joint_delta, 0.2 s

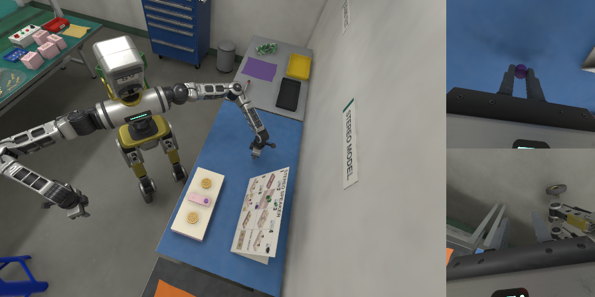R joints 108 86 -114 123 -93 84 -52, 330 -360 953, 0 0 -100, -100 1 0, 40. L joints 60 80 -83 77 90 -67 40, 373 551 834, 0 0 -100, 69 -72 0, 21. Torso joints 435. Base. Camera 814 -7 1932, -44 31 -84, 47 88 8

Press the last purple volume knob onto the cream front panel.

L505504504514496491503487 B500500500
